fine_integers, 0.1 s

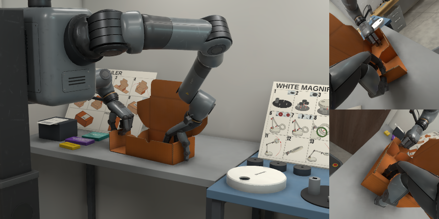R 531 -103 20, 3 -3 -100, 0 100 -3, 65, tips 17 7 124, 27 90 125, 6 86 124, -13 40 67. L 529 166 49, 0 2 -100, -12 99 2, 0, tips 17 -33 107, 24 -48 106, 6 -44 65, -13 -40 59. Base. Camera -765 -1060 494, 77 60 -19, 62 -79 1
53147,-10296,1964,-6,31159,-390,6469,1681,651,12391,2750,8982,12453,560,8557,12448,-1310,4021,6684,52862,16606,4912,-1953,31350,274,0,1740,-3322,10665,2407,-4792,10611,560,-4423,6527,-1327,-4036,5947,0,0,0

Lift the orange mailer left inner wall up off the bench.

53167,-10605,309,-17,31212,-1068,6609,1667,689,12389,2650,7982,12553,560,9649,12629,-1333,4009,6683,53097,16748,4219,-1890,31424,293,0,1956,-4828,9935,2313,-3673,9848,560,-4523,6327,-1327,-4136,5747,0,0,-1
